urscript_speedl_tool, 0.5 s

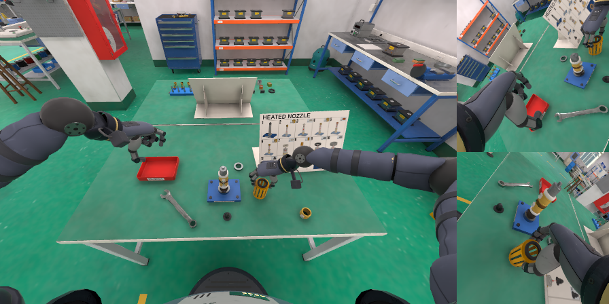R 145 601 356, -1 100 -2, -96 -1 26, 52, tips 15 12 125, 24 79 126, 6 80 125, -10 42 56, -22 42 51. L -238 376 337, 0 100 0, -49 0 -87, 38, tips 15 -10 114, 15 -83 115, 7 -44 74, -10 -40 66, -21 -39 60. Base. Head 0 48. Camera 685, 0 74 67, 100 0 0

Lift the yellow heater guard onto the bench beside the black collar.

speedl(in_tool([-0.001, 0.000, 0.001, 0.00, 0.00, 0.00]), a=5) # right
rq_move(51) # right
set_thumb([-0.001, -0.035, 0.000]) # right
set_index([0.001, 0.031, 0.000]) # right
set_middle([0.000, 0.030, 0.001]) # right
set_ring([0.001, 0.000, 0.006]) # right
set_little([-0.001, -0.003, 0.007]) # right
speedl(in_tool([0.000, 0.000, 0.000, 0.00, 0.00, 0.00]), a=5) # left
rq_move(153) # left
set_thumb([0.000, 0.000, 0.000]) # left
set_index([0.000, 0.000, 0.000]) # left
set_middle([0.000, 0.000, 0.000]) # left
set_ring([0.000, 0.000, 0.000]) # left
set_little([0.000, 0.000, 0.000]) # left
set_base([0.000, 0.000, 0.000])
set_head([0.00, 0.00])
